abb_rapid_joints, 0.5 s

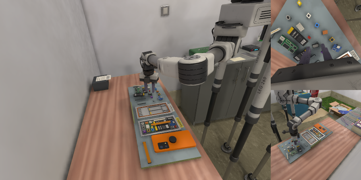R joints -44 93 98 125 92 81 39, 612 -123 51, -1 0 -100, -87 50 0, 36. Torso joints 687. Base. Camera 750 642 544, -5 -85 -53, -99 12 -11
MoveAbsJ [-43.9,92.5,98.5,124.9,92.4,81.4,39.1], vmax, fine, tool0;
g_MoveTo 35.9;
Set_torso [687.1];
Set_base [0.0,0.0,0.0];

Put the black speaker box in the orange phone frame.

MoveAbsJ [-43.6,92.1,99.2,124.5,93.1,81.0,37.9], vmax, fine, tool0;
Set_base [-0.2,0.1,0.0];
